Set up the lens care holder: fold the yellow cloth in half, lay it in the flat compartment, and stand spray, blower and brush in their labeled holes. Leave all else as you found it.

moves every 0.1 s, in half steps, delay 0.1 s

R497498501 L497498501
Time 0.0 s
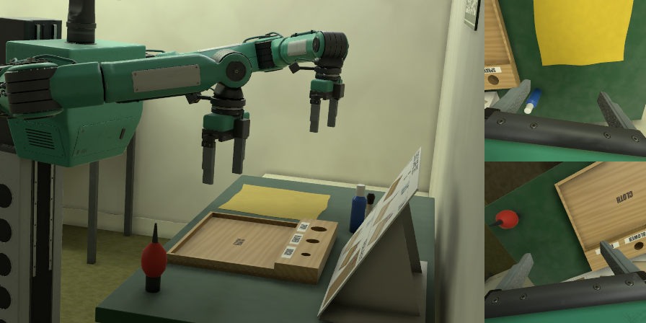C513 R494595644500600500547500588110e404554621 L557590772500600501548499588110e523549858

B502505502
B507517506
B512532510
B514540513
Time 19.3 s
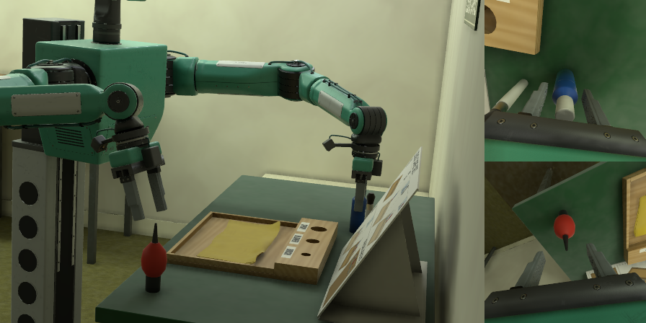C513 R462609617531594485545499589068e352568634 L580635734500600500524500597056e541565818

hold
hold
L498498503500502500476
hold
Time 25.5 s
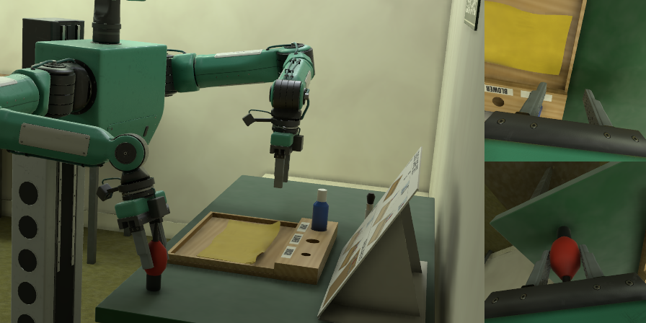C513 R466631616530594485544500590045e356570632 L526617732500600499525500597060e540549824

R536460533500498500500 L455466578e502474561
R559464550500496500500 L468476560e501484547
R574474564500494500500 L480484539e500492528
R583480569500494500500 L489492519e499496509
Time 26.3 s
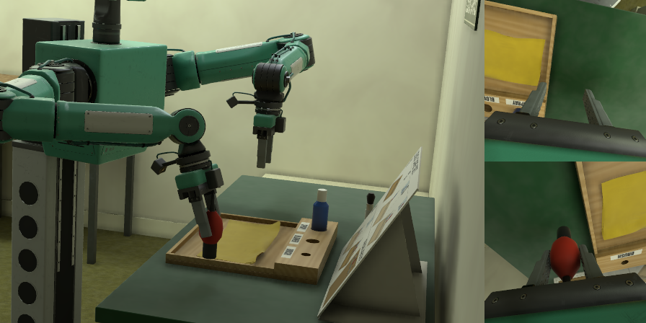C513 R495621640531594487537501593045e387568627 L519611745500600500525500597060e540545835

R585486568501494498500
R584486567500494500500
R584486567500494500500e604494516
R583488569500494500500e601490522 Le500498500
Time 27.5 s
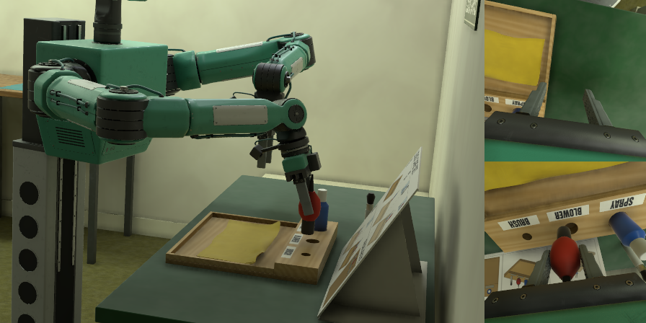C513 R546620681533594491524500597045e444568644 L519611745500600500525500597060e540544835

R507514508
R499508502
R497502501
hold
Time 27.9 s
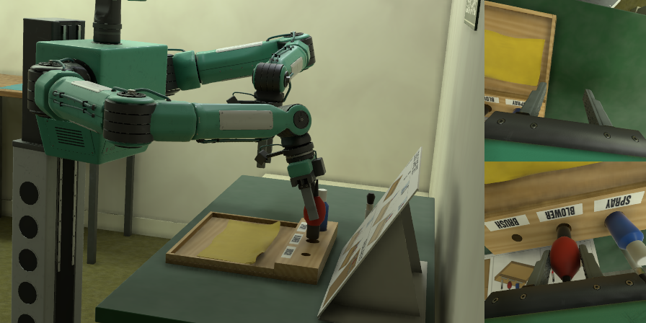C513 R547622681533594491524500597045e445569645 L519611745500600500525500597060e540544835

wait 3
L497498501
R497496501 L496498500
hold
hold
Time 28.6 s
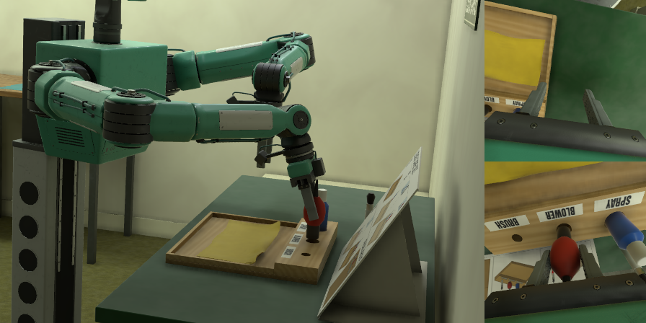C513 R547622681534594492524500597045e445569645 L519611745500600500525500597060e540544835

R497498501
hold
R500500500
R503502502
R503504502
R501506503
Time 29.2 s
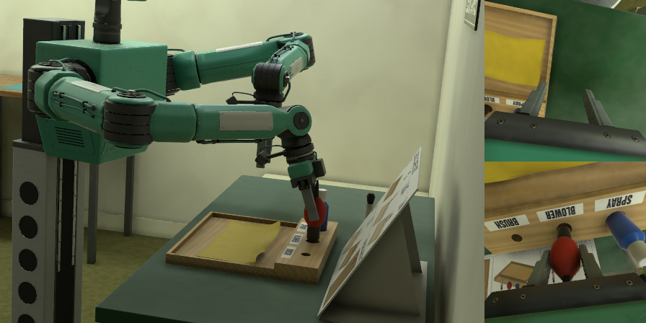C513 R548623681533594492524500597045e445569645 L519611745500600500525500597060e540544835

R499508502
R499510502
R499510502
R497508501
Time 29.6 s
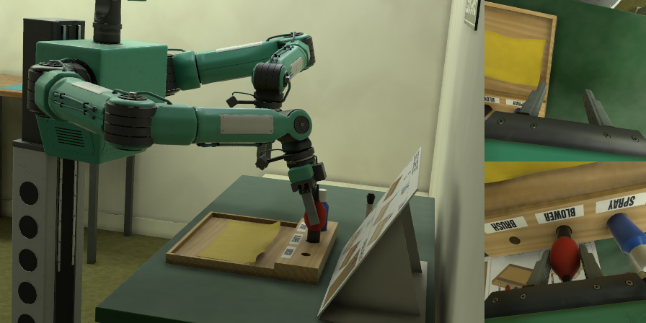C513 R548626681534594492524500597045e446571645 L519611745500600500525500597060e540544835

R497508501
R497508501
R499510502
R499510502
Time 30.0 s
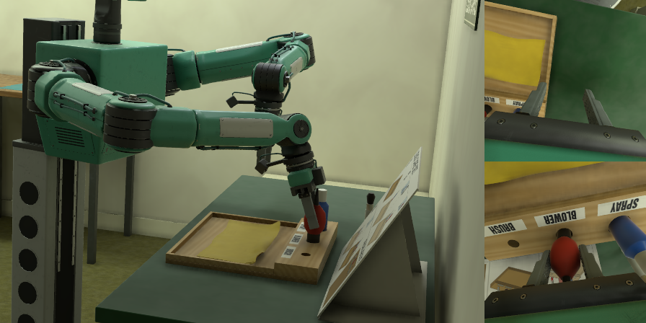C513 R548628681534594492524500597045e446572645 L519611745500600500525500597060e540544835

R499508502
R497508501
R496508502
R499508502
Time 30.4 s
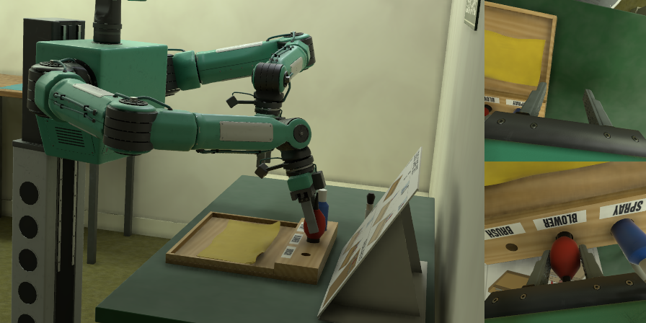C513 R548630681533594492524500597045e445573645 L519611745500600500525500597060e540544835

R499508502
R497510501
R499498502
R498496499
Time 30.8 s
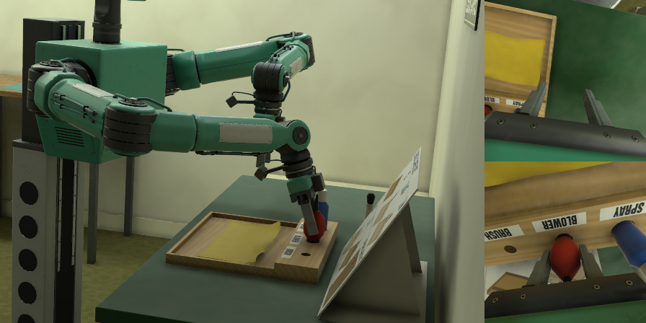C513 R548631681534594492524500597045e446573645 L518611745500600500525500597060e540544835

hold
hold
hold
hold
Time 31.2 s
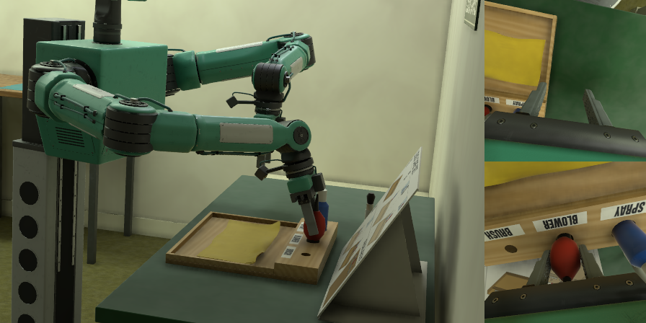C513 R548631681534594492524500597045e446573645 L519611745500600500525500597060e540544835

R499498502500500500521
hold
hold
hold
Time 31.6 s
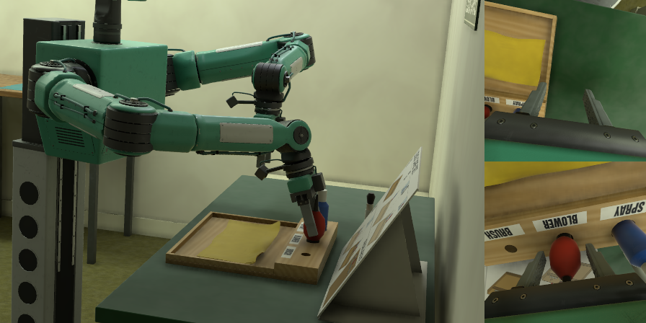C513 R548631681533594492524500597066e446573645 L519611745500600500525500597060e540544835

R495496501
R485492505
R472484509
R454472515
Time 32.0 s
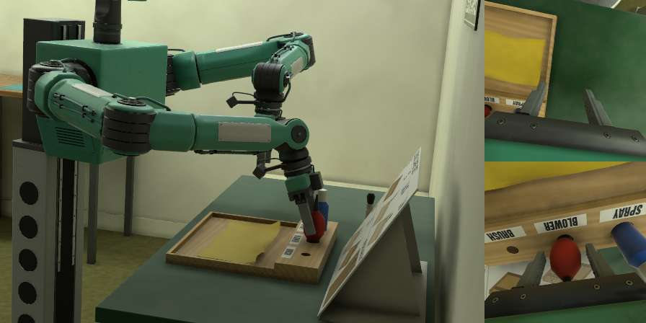C513 R545629682533594492524500597066e444572644 L519611745500600500525500597060e540544835

R446462522500500500474
R461452535
R486442545
R514436555
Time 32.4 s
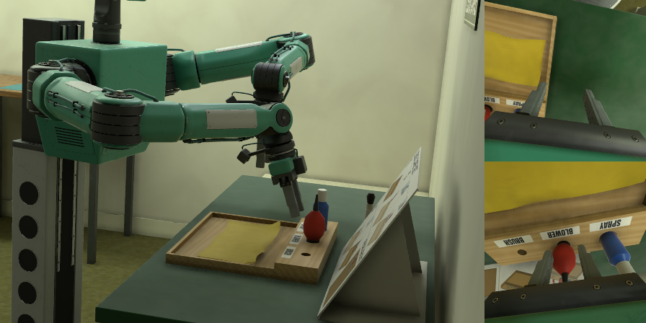C513 R537620689534594492524500597040e441568642 L518611745500600500525500597060e540544835

R537436556
R556440551
R569452545
R577472538
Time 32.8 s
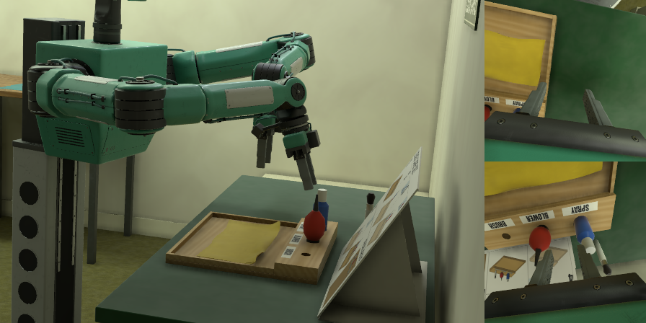C513 R548607699533594492524500597040e453562651 L519611745500600500525500597060e540544835

R584492535500498500500
R590506532
R591514530
R587518530
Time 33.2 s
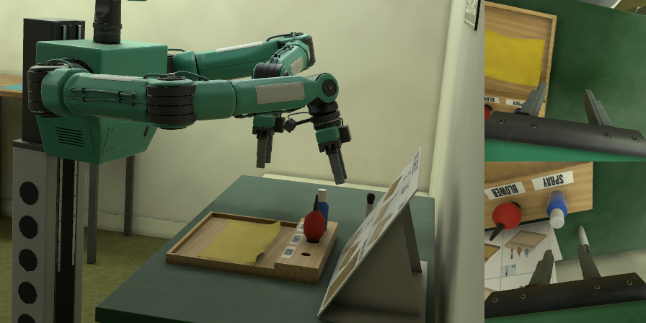C513 R565607705533594492524500597040e464562662 L519611745500600500525500597060e540544835

R579516527
R559512518
R536506509
R514502504
